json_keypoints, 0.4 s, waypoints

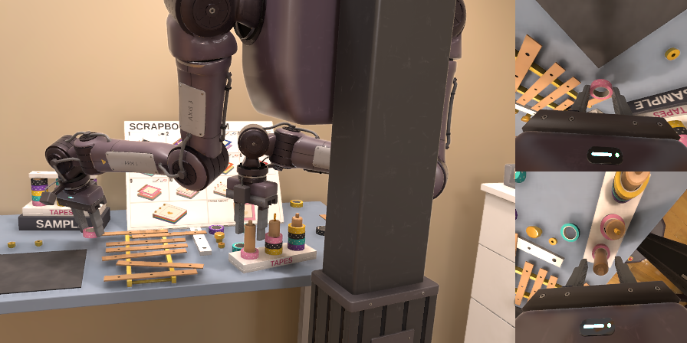R 287 39 81, 0 0 -100, -88 -48 0, 51. L 515 359 45, 20 -25 -95, 78 62 0, 40. Base. Camera -691 471 472, 89 -40 -23, -41 -91 4
{"right": {"points": [286.8, 39.0, 201.3, 318.3, 55.9, 81.4, 256.0, 22.2, 81.2]}, "left": {"points": [491.4, 388.7, 158.6, 539.2, 377.6, 45.0, 491.8, 340.1, 44.8]}, "base": [0.0, 0.0, 0.000]}

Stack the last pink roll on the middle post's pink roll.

{"right": {"points": [286.0, -2.6, 272.5, 317.5, 14.1, 152.5, 255.2, -19.5, 152.4]}, "left": {"points": [456.5, 299.4, 192.0, 493.3, 297.8, 74.3, 448.7, 262.9, 74.5]}}
